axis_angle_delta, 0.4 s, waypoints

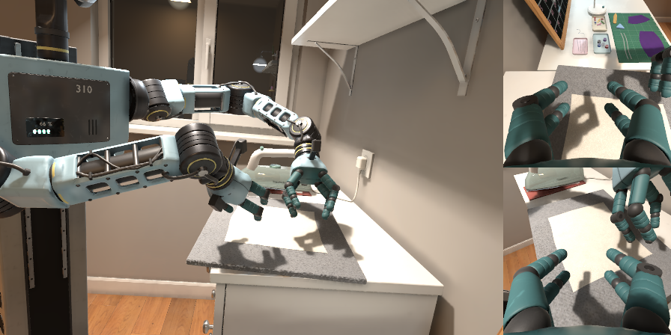R 457 237 957, -19 77 -61, 97 24 0, 53, tips 19 -35 131, 19 34 131, -19 34 131, -19 -34 131. L 555 340 957, 53 -54 -65, -72 -70 0, 54, tips 19 35 131, 19 -35 131, -19 -35 131, -19 35 131. Camera 898 -252 1182, -65 73 -21, 73 68 9

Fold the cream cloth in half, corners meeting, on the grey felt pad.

right position: -0.2 0.9 -2.3; rotation: 0.97 0.25 0.02 1.1; gripper: 5.4; thumb: 0.0 0.0 0.0; index: 0.0 0.0 0.0; middle: 0.0 0.0 0.0; ring: 0.0 0.0 0.0
left position: 0.6 -0.8 -2.3; rotation: -0.71 0.40 -0.58 0.1; gripper: 5.4; thumb: 0.0 0.0 0.0; index: 0.0 -0.1 0.0; middle: 0.0 -0.1 0.0; ring: 0.0 0.1 0.0
